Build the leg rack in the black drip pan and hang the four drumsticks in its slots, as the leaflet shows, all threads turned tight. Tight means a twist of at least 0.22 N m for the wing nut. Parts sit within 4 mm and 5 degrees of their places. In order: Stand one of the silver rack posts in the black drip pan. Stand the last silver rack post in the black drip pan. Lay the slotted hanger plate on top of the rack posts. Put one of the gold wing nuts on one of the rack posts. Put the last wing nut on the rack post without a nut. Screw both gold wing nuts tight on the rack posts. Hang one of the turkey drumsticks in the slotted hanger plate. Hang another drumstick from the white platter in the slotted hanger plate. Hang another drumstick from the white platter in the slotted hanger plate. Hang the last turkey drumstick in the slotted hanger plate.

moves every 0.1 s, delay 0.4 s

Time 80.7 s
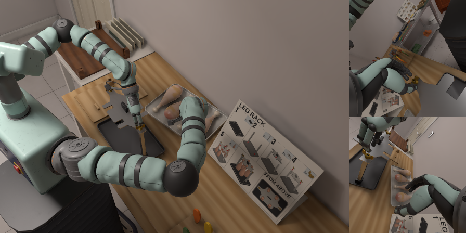C550 R505740444502600496472505596045t513510605i518568606m503569605e501681354 L458746457505600501461501592020t513477605i518444606m503445606e388686516

R484501501498469498500t500501500i500498500m500499500 L468500545509507505500
R484502501498469497500t501509498i500491498m500495499 L468503544512509506500
R483502502498469497500t500502500i500499500m500498500e504504526 L468507543514510506500
R484501502498469497500t501509498i500494498m500496499e503502526 L469509542515511507500
R484501502499469497500t499497500i500503500m500500501e502503523 L474508535514509506500
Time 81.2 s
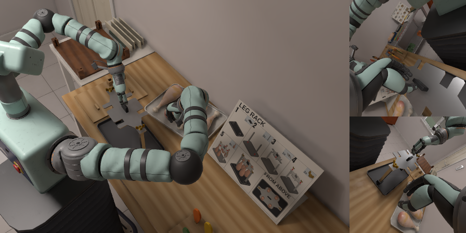C550 R497741446509599494423511563023t513522605i518556606m504557605e505684364 L441744482502600509468492594019t513477605i518445605m503445606e369683526

R483502501499469497500i500502500m500501500e501503523 L482506523510507504500
R483502501499469497500e500502524 L490503512506504503500
R485501501500469497500t500498501 L496499504
R485502501501469497500
R484502501501469497500
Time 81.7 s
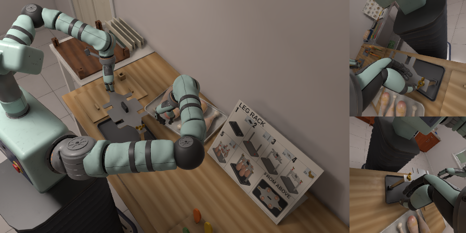C550 R488743447517599500402517508016t513526604i518553605m504555605e506686377 L427748503496595532486468594019t513477605i518444605m503445606e360681528

R484501500501469497500
R484501500502469497500
R485502501502469497500
R485502501502469498500
R485501501502469498500
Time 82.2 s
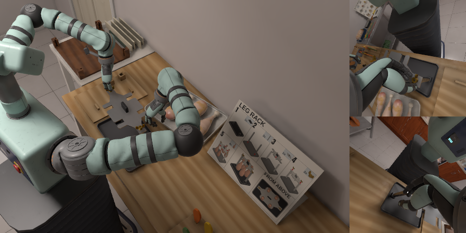C550 R480745449519597512416522451019t513524605i518554605m504556605e506687388 L427748504495594534487466593019t513477605i518444605m503445606e360680528

R485502501503469498500
R485502501503469499500
R486502501503469499500
R486501500503470499500
R486501500503470499500
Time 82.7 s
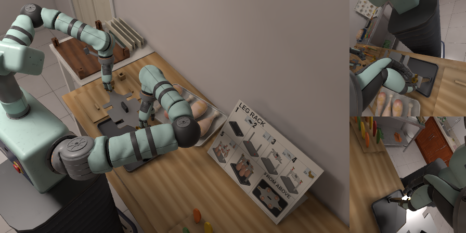C550 R472747450511596526459529413019t513524605i518554605m504556605e505689396 L426748504495594534487466593019t513477605i518444605m503445606e360680528

R489501501502476500500
R492501501501484500500
R496500500501491500500
R498499499
hold
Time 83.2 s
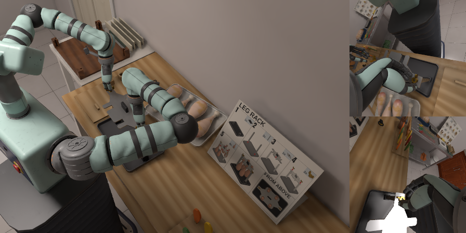C550 R465748451496594533511534406019t513524605i518554605m504556605e504693401 L426748504495594534487466593019t513477605i518444605m503445606e360680528

hold
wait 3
R500499498 L500499498
hold
R500499499
hold
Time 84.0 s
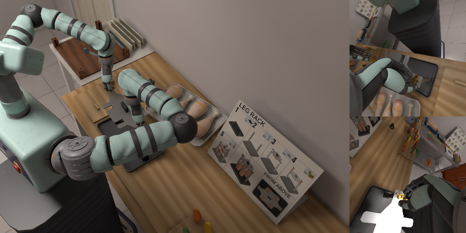C550 R464748452493594534519534408019t513524605i518554605m504556605e503694402 L426748504495594534487466593019t513477605i518444605m503445606e360680528

hold
R499509498500519499500 L499509499500521500500
R498517498500540499500 L499518498500542500500e516518500
R497512498500550500500 L499513499500550500500
R497503498501554500500 L498503499500553500500
R496499499501556500500 L496499499500554500500
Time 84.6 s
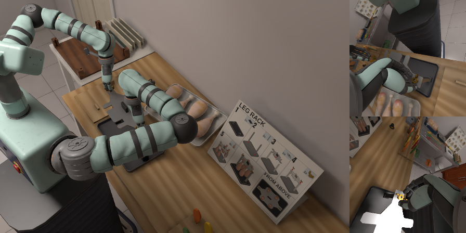C550 R464750451498594534508534406019t513524605i518554605m504556605e504694401 L427750504500594534499466594019t513477605i518444605m503445606e362682528

R495498499500556500500m500499500 L496498500501547500500i500501500
R496498500500556500500 L498494499501507500500
R496498502501556500500 L501490498500465500500t498499499
R497498502501555500500 L502487499499447498500e486487502
R498499502501555501500t501501499m500498500 L501486500498445495500t499500500e479485503
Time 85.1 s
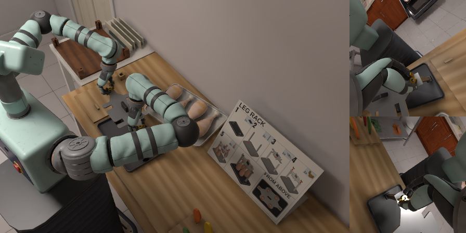C550 R464754451526594523431535437020t512523605i518554605m504556605e505694397 L427754503526594521572466560020t514477605i518444605m503445606e368688527

R497499503501556501500 L501488500498446493500e476486503
R498498503500556500500 L501492500499445494500
R500498503500556500500t501502500 L501494501500444496500t501500500
R500499502501556500500 L501498501500444498500
R501499502501556500500m499498499 L502499501500444500500
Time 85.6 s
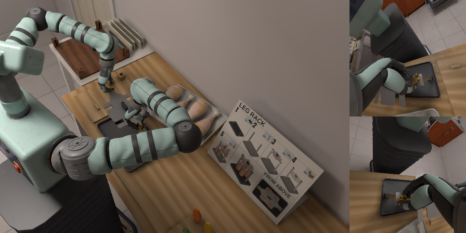C550 R463754451533594489411535531020t512523605i518555605m504556605e506689389 L427748503511594533516465592019t512476604i518445605m503445606e360681528

R501498502501548500500 L501498501500444500500
R500494500500509500500 L500498502500443500500e506474490
R498490497500466500500t502503499 L500499502500443500500
R497487496500447499500t501502500 L499499502500443500500
R497486495501443498500t500499500m501501500 L499498501500445499500
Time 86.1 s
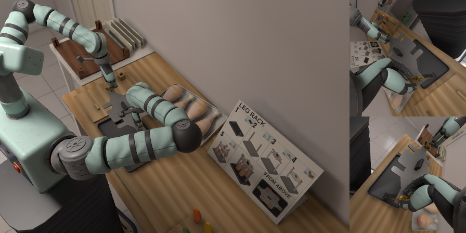C550 R462754452507594466482534592020t512522605i518555605m503555605e505683388 L427747504479593529426465557019t513476605i518445605m503445606e356671526

R498488495502441498500 L498498501499454499500
R499492496502442499500t499499500 L498498501498465498500
R500495496501443499500 L498498501498469498500
R501497497501442499500 L497499501497470498500
R502499497500443500500 L497501501498471498500e508491492
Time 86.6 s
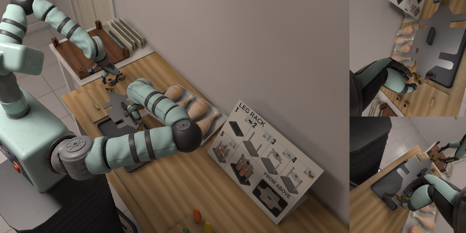C550 R462748451529594481428535560018t513524604i518555605m503554605e506684387 L427747505465593496413466464019t513476605i518445605m503445606e362659520

R502499498499443500500 L498502500498471497500
R503499498499443500500 L498503499499470497500
R503499499500443500500 L497504499499476498500
R502499500500444499500 L499510499499504498500
R502499501500444499500 L501515499500534499500
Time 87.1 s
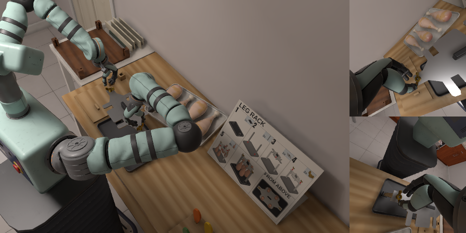C550 R463747450530594518414534463019t513524604i518555605m504555605e505690393 L426748505477594474446466423019t513476605i518445605m503445606e365655516

R502498502500444498500 L501511499500550500500
R501499502500445497500 L501503499500556500500
R500502502501445496500 L501499498500557499500
R500507501501452497500 L501499496499558499500t499500500
R500513499501489498500e500510501 L500499496500558500500
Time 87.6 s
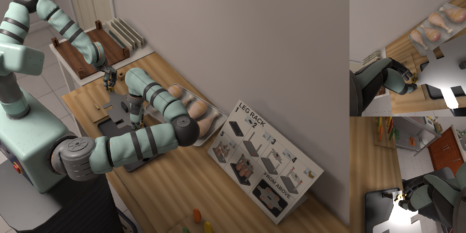C550 R465747451495594534503534406019t513524604i518555605m504555605e504693400 L427754505474594477432465436019t513476605i518445605m503445606e364661520

R499516498501529499500 L500499496500558500500t498499500
R498510497501549500500 L500499496500559500500
R497503497500556500500 L498499496500559500500t497499500
R496499497500558500500 L497499496500558500500
R495498498500558500500 L497499497500558500500i500501500e513518501
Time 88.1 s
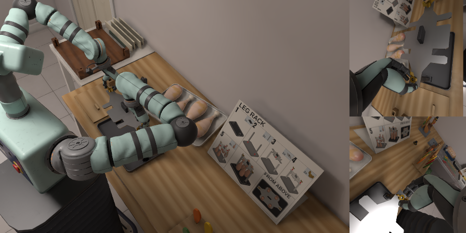C550 R464752452483594529548534419019t513524604i518555605m504555605e503697402 L427754505466594508409465521020t514477605i518444605m503445606e358673527

R495499498500558500500t501500500m499499500 L497499497500558500500t498499499
R496499499501558500500e504503487 L496498497500559500500
R496498501501557500500e504504486 L496499498500558500500i500501500
R496498501500557500500 L496499500500558500500
R497499502500558500500t501501500m500498500 L496498500500558500500t499499500
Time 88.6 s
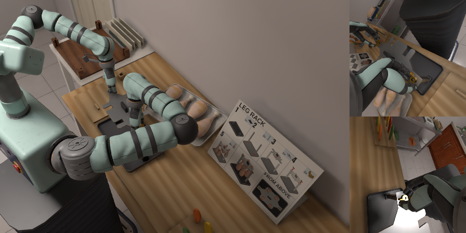C550 R464754451518594529452534419019t512523604i518555605m504556605e504693399 L427754504492594534479466591020t512477605i518444605m503445606e362684529

R497499502501558500500 L496498501501549500500e508503498
R497498502501557500500 L498495500501509500500i500502499e504494498
R499499503501557500500 L501490498500466500500t500498500e495489500
R500499503501558500500t502502500 L502486499500447499500t500499500
R499498503501558501500 L502486500499444498500t501500500i500499500
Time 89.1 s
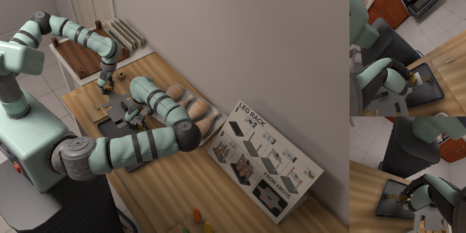C550 R463754451535594497407535507020t512523604i518555605m503556605e506691391 L427754503526594521571466561020t512477604i518445606m503445606e367689528

R500498503501558500500m500498499 L501488500499444497500
R501498502500550500500t501502500 L501492501500444497500
R499494500500510500500 L502495501500444498500e486483499
R497490497500468500500t501503500 L502498501500444499500
R498490496501459499500t501502499 L501499501500444499500
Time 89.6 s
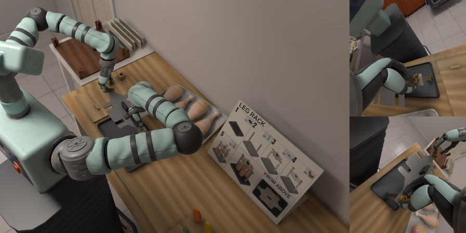C550 R462754452514594468464535587020t513523605i518555605m503556606e506684387 L427748503508594534516466593018t512476604i518446605m503445606e361682528

R499491497502465498500t500500499m500501500 L500499502500444499500
R498491497502469498500t499498500 L500498502500443500500
R498492497501471498500 L499498502500443500500e507474488
R499494497502471498500 L498498502500443500500
R499495497503470498500 L498498501499443499500
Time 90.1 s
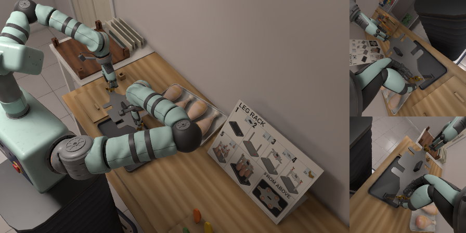C550 R462750451519594472452534581016t514525604i518555605m503554605e506684386 L427747504476594525425466557018t512476604i518445605m503445606e356672527

R500496497503470498500 L498498501499442499500
R500497497502469498500 L497499501498442499500
R501497496501459499500 L497502501498442498500e520481482
R501498497500449500500 L496505501499445497500
R502499497500444500500 L497504500500466498500
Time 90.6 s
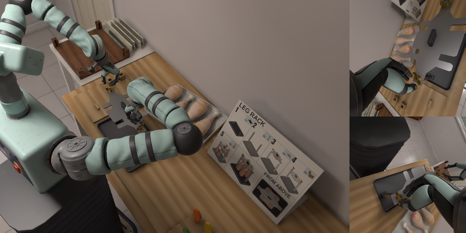C550 R463747451534594492417534543019t513523605i518555605m503555605e506686386 L427747505467594490415466461018t512476604i518445605m503445606e361658519

R502499498500443500500
R502499499500443499500 L499499500500498500500
R502499500500443499500e496500518
R502498501500444500500
R503498501500444499500
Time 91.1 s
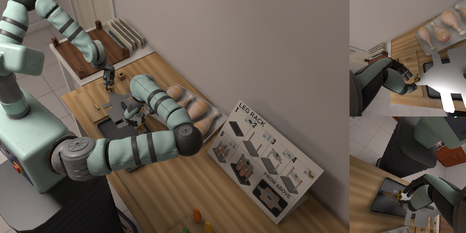C550 R464747450527593523414534463019t513523605i518555605m503555605e506691390 L426749505490594467472466410018t512476604i518445605m503445606e368652512

R502499501500445496500
R501499502500446494500
R500502503501446493500
R500505502503449494500
R500504501502469497500
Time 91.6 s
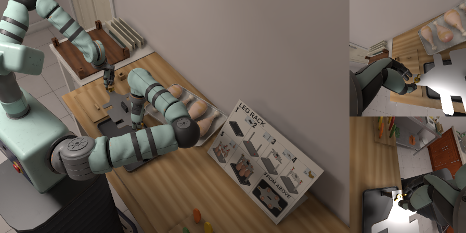C550 R464747451493593535492535406019t513523605i518555605m503555605e504692398 L426749505490594467473466410018t512476604i518445605m503445606e369651512

hold
R499499499500499499500
hold
R498500499501504500500 L499500499500504500500
R497508498501521501500 L501508498500521500500
